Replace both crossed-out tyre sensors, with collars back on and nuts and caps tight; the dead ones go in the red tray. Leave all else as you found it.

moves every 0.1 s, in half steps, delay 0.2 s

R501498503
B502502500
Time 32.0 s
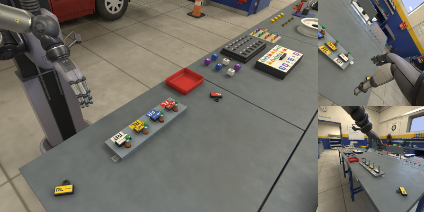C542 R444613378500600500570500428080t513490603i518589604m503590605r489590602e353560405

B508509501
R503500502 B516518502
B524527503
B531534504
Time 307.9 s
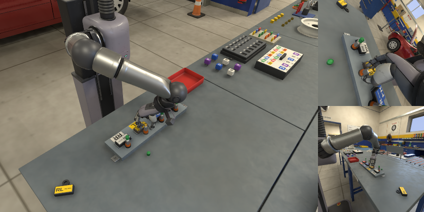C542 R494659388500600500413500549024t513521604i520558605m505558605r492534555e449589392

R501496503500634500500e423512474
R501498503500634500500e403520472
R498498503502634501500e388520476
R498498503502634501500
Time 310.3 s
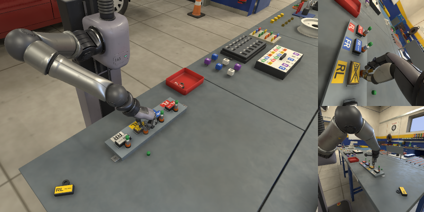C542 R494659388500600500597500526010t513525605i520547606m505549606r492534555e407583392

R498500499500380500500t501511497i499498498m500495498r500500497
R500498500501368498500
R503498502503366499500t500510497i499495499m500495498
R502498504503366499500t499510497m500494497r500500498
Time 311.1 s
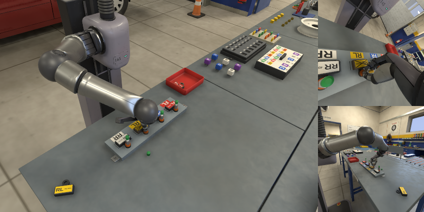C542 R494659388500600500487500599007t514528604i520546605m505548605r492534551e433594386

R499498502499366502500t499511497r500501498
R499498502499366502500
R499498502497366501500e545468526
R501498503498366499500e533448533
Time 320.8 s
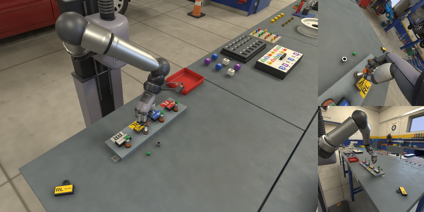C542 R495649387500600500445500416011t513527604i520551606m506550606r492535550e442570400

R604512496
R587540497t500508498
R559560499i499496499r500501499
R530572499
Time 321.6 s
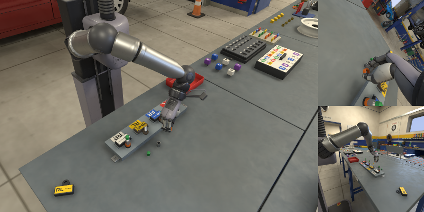C542 R516660386499600500445500416011t513527604i520551605m505549605r492536548e463582403

R499536502
R499518502
hold
hold
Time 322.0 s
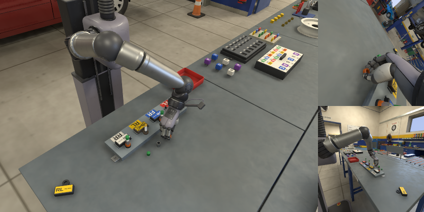C542 R516669386499600500446500416010t513527604i520550605m505549606r492536548e465586403

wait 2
R499500502500498500500t500506499i499497500m500497499
Rt500502500i500499500m500499500
Rt500499500i500501500m500501500
R501496503t500498500i500502500m500502500
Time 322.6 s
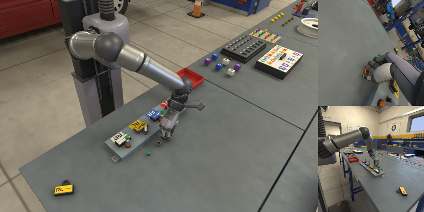C542 R516669386500600500446500416011t513527605i520551606m505549606r492536548e465586403

R501480503500502500500t500497500i500504500m500504500
R501458503t500496500i500505500m500505500
R499436502500504500500t500489500i500511500m500513500r500499503
R499424502500506500500t500482500i500518500m500520500r500498505
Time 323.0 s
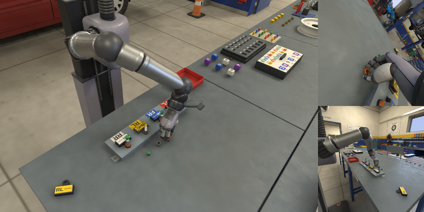C542 R516668386500600500446500416016t513524605i520553606m505552606r492536548e464585403

R493418503500508500500t500481500i500519500m500521500r500498505
R484418506500510500500m500514499r500499504
R460426512500510500500t500493499
R434438518500510500500
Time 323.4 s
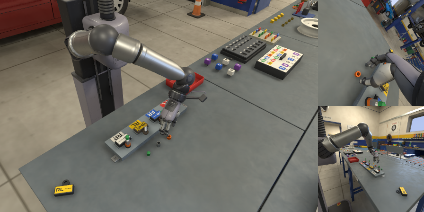C542 R516655386500600500443500418054t513506605i520572606m505573606r492534553e460578404

R407462523500510500500r500500501
R391484525499512502500
R395508525499512502500
R411528524500510500500
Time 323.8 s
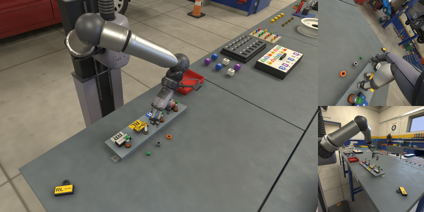C542 R501645389500600500437500422062t513502604i520576606m505577605r492534555e448571402

R443548516500510500500
R473562508
R492570504
R501568503
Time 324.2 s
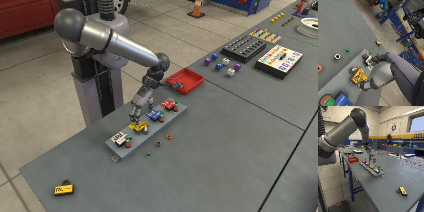C542 R489651392501600500433500426062t513502604i520576606m505577605r492534555e441571400

R501554503
R501536503500502500500
R499518502
hold
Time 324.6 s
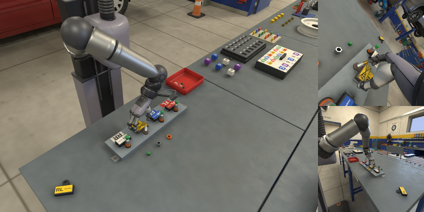C542 R489663392500600500432500426062t513502604i520576606m505577605r492534555e446575398

hold
hold
Rt500506500i500502499m500495500
hold
Rt500506500i500501500m500495500
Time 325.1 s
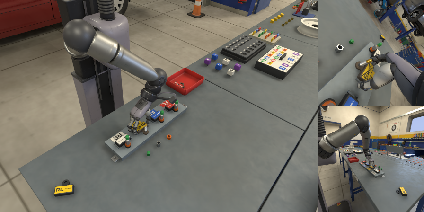C542 R489664392500600500432500427061t513503604i520577605m505576605r492534555e446576398

Ri499497500m500498500
Rt500508500i499493501m500496500r500500499
Rt500511500i499492501m500495500r500500497
R502490501t501511499i500494500
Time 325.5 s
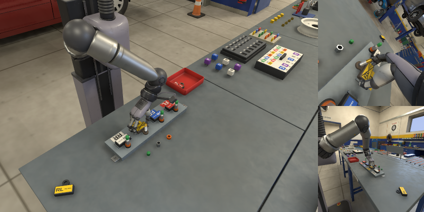C542 R489663392500600500432500427054t513507604i520575605m505574605r492534555e446576398

R502470501t501512499i500494499m500493499
R502444501i500494500r500500498
R501422503r500500498
R501420503t500511499r500500498
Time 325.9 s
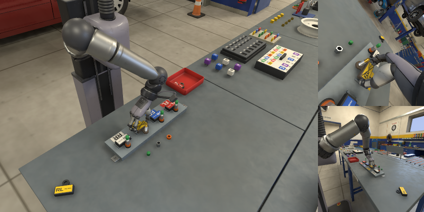C542 R489658392500600500432500427051t513509604i520573605m505573605r492534552e444574399

R501428503
R501448503r500500498
hold
hold
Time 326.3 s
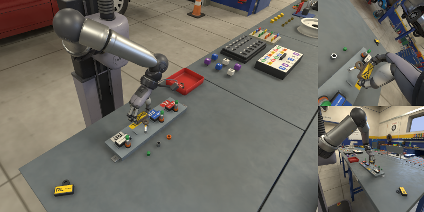C542 R489646392500600500432500427051t513509604i520573606m505573605r492534550e439569401

Rr500501498
hold
hold
B502503500
Rr500501499 B509512499
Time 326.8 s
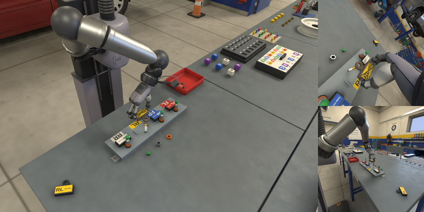C542 R489646392500600500432500427051t513509604i520573606m505573605r492535547e439568401

R503498502 B516521498
B517523498
B511515499
hold
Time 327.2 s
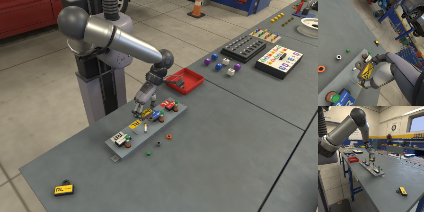C542 R500646394499600500431499427051t513509604i520573606m505573605r492536547e448568403

hold
hold
hold
hold
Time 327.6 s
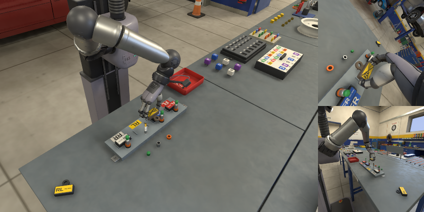C542 R498645394500600500431500427051t513509604i520573606m505573605r492536547e449568403

hold
hold
hold
Re497512491
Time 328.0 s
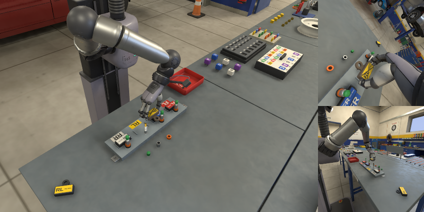C542 R499646394500600500431500427051t513509604i520573606m505573605r492536547e449568403

Re491528474
Re489544463
Re488552460
R503486507e490544469
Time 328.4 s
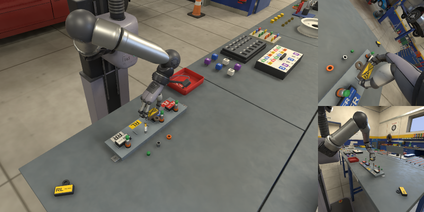C542 R499645394500600500432500427051t513509604i520573606m505573605r492536547e448572399

R507466515e494522484
R519454542e515496506
R538456579e548480526
R557470614500486500500
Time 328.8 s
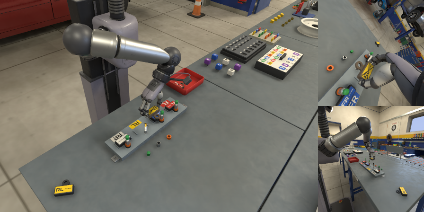C542 R500641396500600500431500427051t513509604i520573606m505573605r492536547e447577396

R569484637500462500500
R574494647500442500500
R573498652500432500500
R573500655500430500500
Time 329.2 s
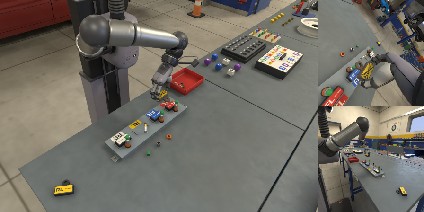C542 R513637421500600499450500413051t513509604i520573606m505573605r492536547e461573404

R575500653502430501500
R575500653502430501500
R575500653503430499500
R575500653501428498500
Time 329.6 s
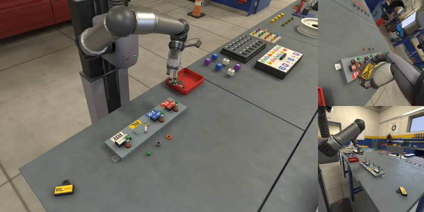C542 R525637444499600500485499401051t513509604i520573606m505573605r492536547e477571418

R575500653501428498500
R568514638501430498500
R558536617501430498500e549536560
R541558582501430498500e542554519
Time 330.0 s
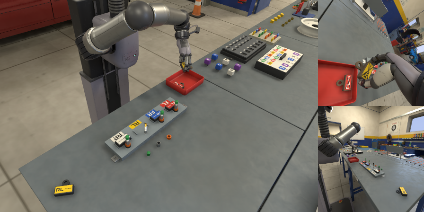C542 R539639473500600500532500405051t513509604i520573606m505573605r492536547e488573435

R526572547501428498500e528554488
R512574518501438498500
R504568505500454500500
R500548500500472500500
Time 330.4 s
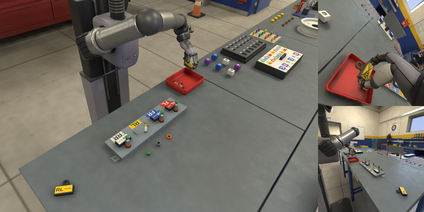C542 R543650481500600500564500423051t513509604i520573606m505573605r492536547e494581436

R500526500
hold
hold
hold
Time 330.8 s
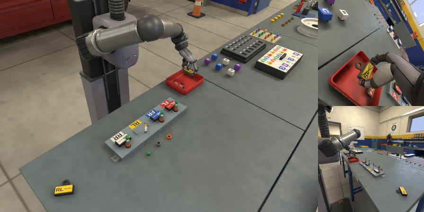C542 R543656481500600500573500432051t513509604i520573606m505573605r492536547e495584434

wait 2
R500506500
R500514500
R500528500
R500536500
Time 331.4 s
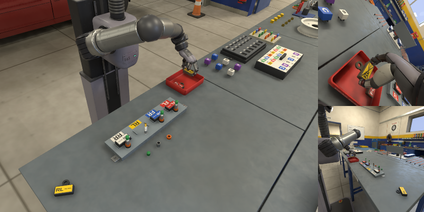C542 R543658481500600500573500432051t513509604i520573606m505573605r492536547e495584435

R500542500
R500542500
R499536502
R500526500
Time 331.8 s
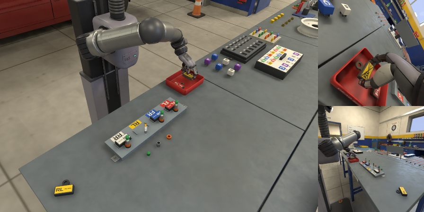C542 R543665481500600500573500432051t513509604i520573606m505573605r492536547e497587436

R500514500
hold
hold
R499500502
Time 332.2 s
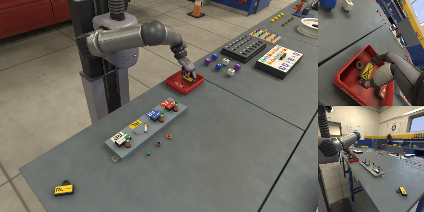C542 R543667481500600500573500432051t513509604i520573606m505573605r492536547e498589436

hold
hold
hold
hold
R497500501
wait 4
Re503516488
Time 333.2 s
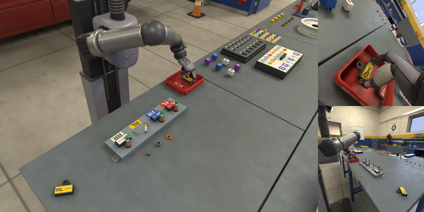C542 R543667481500600500573500432051t513509604i520573606m505573605r492536547e498589436

Re506532480
Rt500510500i500496500m500495500e507542476
Rt500504500i500498500m500498500e505538479
R500500500500498500500t500499500i500501500m500501500
Rt500498500i500502500m500502500e501518491
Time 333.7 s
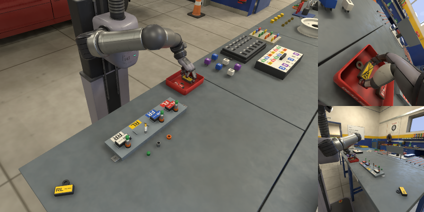C542 R543667481500600500573500432052t513508605i520573606m505573605r492536547e499595433

R500500500500500500500t500497500i500503500m500503500
Rt500496500i500504500m500504500
R500498500500500500500t500491500i500508500m500507500r500499503
R500482500i500505500r500499504
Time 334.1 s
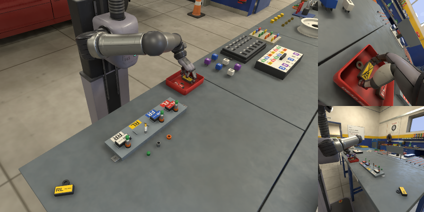C542 R543668481500600500573500432057t513506605i520575606m505575605r492536547e499597432

R499462502500502500500r500500506
R500440500500512500500r500499505
R500426500500526500500r500499504e494464513
R500420500500552500500r500499503e499462533
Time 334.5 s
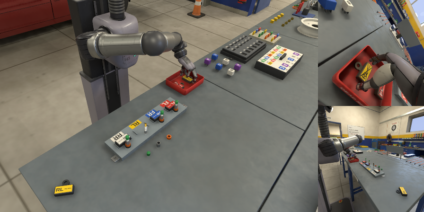C542 R543662481500600500572500430071t513497604i520581606m505582605r492535552e498594431

R497420501500578500500e506474548
R481434478500596500500e498468538
R460452446500604500500e481446516
R436470410498606499500e461424490
